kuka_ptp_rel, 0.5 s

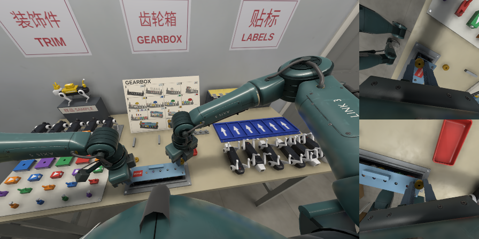R joints 100 22 -117 115 -92 65 -118, 360 -54 83, 1 1 -100, 49 -87 0, 23. L joints 86 46 -104 130 -103 78 10, 321 148 83, 0 -1 -100, 97 26 0, 22. Torso joints 399. Base. Head -8 42. Camera 112 -13 534, 74 -10 -67, -14 -99 0

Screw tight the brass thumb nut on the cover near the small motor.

R: PTP_REL {A1 -1.29, A2 0.31, A3 0.65, A4 -0.30, A5 -0.88, A6 0.65, A7 63.74}
R: GRIP(0.0)
L: PTP_REL {A1 3.09, A2 -0.83, A3 -3.87, A4 -0.26, A5 0.74, A6 -2.65, A7 -63.52}
L: GRIP(0.0)
SET_torso({t1 2.3})
